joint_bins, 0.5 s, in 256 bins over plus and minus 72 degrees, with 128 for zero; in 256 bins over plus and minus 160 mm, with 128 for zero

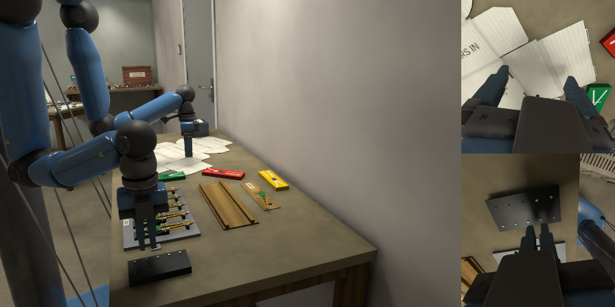R joints 29 -12 126 0 -114 49, 312 -347 58, -1 0 -100, -98 -20 1, 11. L joints 13 -2 116 0 -114 -13, 400 287 57, 0 0 -100, 0 -100 0, 94. Torso joints 686. Base. Camera 420 -941 441, 11 94 -31, 99 -13 -2

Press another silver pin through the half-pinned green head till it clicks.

142 135 116 128 133 114 30 128 128 128 128 128 128 255 128 128 128 128
